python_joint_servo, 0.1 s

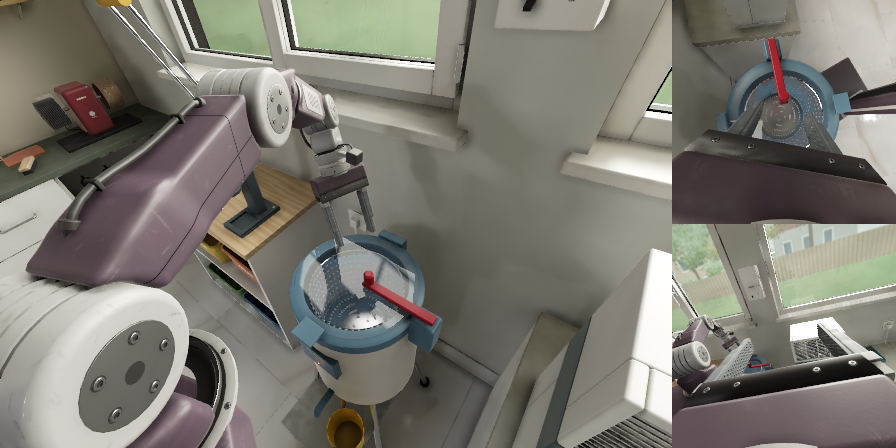R joints 28 9 125 76 95 45, 372 -67 1351, 25 96 -13, 97 -26 0, 110. L joints 95 74 49 17 77 35, 95 622 955, 31 -30 -90, -69 -73 0, 70. Torso joints 790. Camera 277 175 1438, -33 65 -68, 93 34 -12
right.servo_j([0.492, 0.153, 2.190, 1.318, 1.649, 0.778])
right.gripper.move(0.110)
left.servo_j([1.660, 1.298, 0.856, 0.294, 1.340, 0.608])
left.gripper.move(0.070)
torso.move(0.790)

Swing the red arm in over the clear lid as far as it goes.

finish()
